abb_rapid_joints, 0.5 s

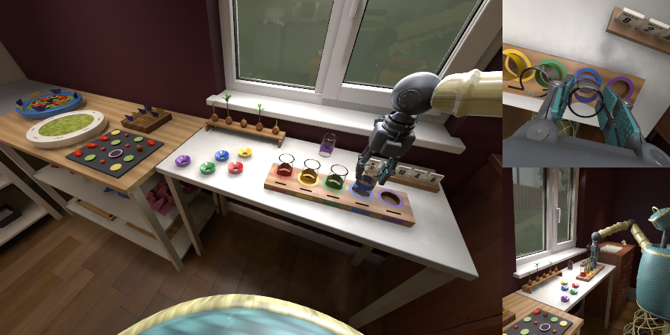R joints 140 48 46 120 -63 -74 65, 616 -230 909, 0 0 -100, -17 -99 0, 50. Torso joints 443. Base. Camera 132 19 1298, 73 17 -67, 23 -97 0
MoveAbsJ [140.5,48.4,46.3,119.7,-63.0,-74.1,64.7], vmax, fine, tool0;
g_MoveTo 49.7;
Set_torso [442.5];
Set_base [0.0,0.0,0.0];

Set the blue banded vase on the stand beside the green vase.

MoveAbsJ [140.0,48.2,45.8,119.8,-63.6,-73.3,64.7], vmax, fine, tool0;
g_MoveTo 44.1;
